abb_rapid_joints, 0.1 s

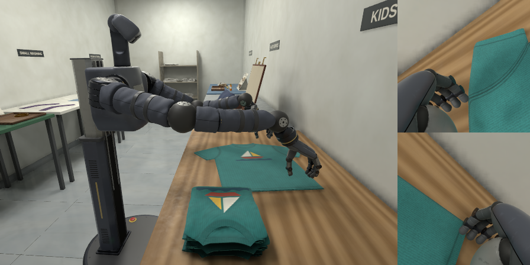R joints 79 25 -82 43 72 -49 14, 773 -241 60, 0 0 -100, 99 13 -1, 49, tips 15 15 124, 21 79 125, 4 79 126, -12 80 122, -28 81 110. L joints 58 19 -44 68 25 -77 38, 717 175 61, -1 0 -100, -99 -13 1, 49, tips 15 -15 124, 21 -79 125, 4 -79 125, -12 -80 122, -28 -81 110. Torso joints 643. Base. Camera 486 -1009 443, -10 95 -29, 100 9 -2
T_ROB_R: MoveAbsJ [78.8,24.9,-81.7,43.4,71.7,-49.2,14.3], vmax, fine, tool0;
T_ROB_R: g_MoveTo 49.3;
T_ROB_R: Set_thumb [14.8,14.9,124.0];
T_ROB_R: Set_index [21.0,79.1,124.9];
T_ROB_R: Set_middle [4.1,79.2,125.7];
T_ROB_R: Set_ring [-12.4,79.8,121.7];
T_ROB_R: Set_little [-27.6,81.4,109.5];
T_ROB_L: MoveAbsJ [57.6,18.8,-43.8,68.5,25.0,-76.5,37.9], vmax, fine, tool0;
T_ROB_L: g_MoveTo 49.2;
T_ROB_L: Set_thumb [15.2,-14.6,124.0];
T_ROB_L: Set_index [20.9,-78.7,124.9];
T_ROB_L: Set_middle [4.1,-79.0,125.3];
T_ROB_L: Set_ring [-12.4,-79.6,121.6];
T_ROB_L: Set_little [-27.6,-81.4,109.5];
Set_torso [642.5];
Set_base [0.0,0.0,0.0];

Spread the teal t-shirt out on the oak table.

T_ROB_R: MoveAbsJ [77.0,24.1,-81.5,41.8,71.4,-47.2,13.7], vmax, fine, tool0;
T_ROB_R: Set_thumb [14.9,14.6,124.0];
T_ROB_R: Set_index [20.9,79.2,124.9];
T_ROB_R: Set_ring [-12.5,79.4,121.7];
T_ROB_R: Set_little [-27.5,81.7,109.3];
T_ROB_L: MoveAbsJ [56.3,18.1,-44.2,67.2,24.0,-74.3,38.4], vmax, fine, tool0;
T_ROB_L: g_MoveTo 49.3;
T_ROB_L: Set_thumb [15.3,-14.3,124.0];
T_ROB_L: Set_middle [4.1,-78.9,125.3];
T_ROB_L: Set_ring [-12.4,-79.4,121.6];
T_ROB_L: Set_little [-27.2,-81.7,109.3];
Set_base [-0.1,0.0,0.0];
